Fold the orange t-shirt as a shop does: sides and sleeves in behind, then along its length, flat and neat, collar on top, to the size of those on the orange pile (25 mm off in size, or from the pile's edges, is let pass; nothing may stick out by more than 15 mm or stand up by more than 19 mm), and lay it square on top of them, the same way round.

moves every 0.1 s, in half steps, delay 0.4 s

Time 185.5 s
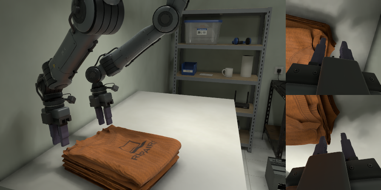C515 R463594480517598488419521554036e525487475 L431594432510599493417512555036e478488384

L498498501
hold
hold
R503496496 L502496499
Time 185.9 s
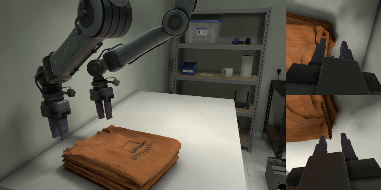C515 R463588480514599491418517555036e534490473 L431588432509599494417511555036e482490379

R504492495501500502500 L505492497501500502500
R508490494 L510490493
R509488491502502504497 L512490494501502502497
R510486488 L512488494
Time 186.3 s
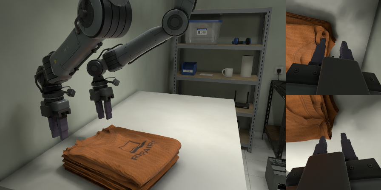C515 R463588480514599491418517555036e534490473 L431588432509599494417511555036e482490379

R513488486502500504500 L516488492504500503500
R513490486504500503500 L517490489504500503496
R516492483505500504500 L519492488
R516494478503500505500 L521496489502500504500
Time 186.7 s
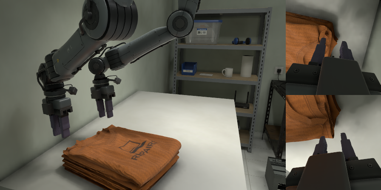C515 R465586478512599491418515556036e538491472 L433586431508600494418510556036e485491376

R521498476503500505497 L525500487502500504497
R524502472503500505500 L531502482502500504500
R524504467503500505500e537502488 L534502483502500504500
R525504467504500507500e537500490 L537504481502500504500
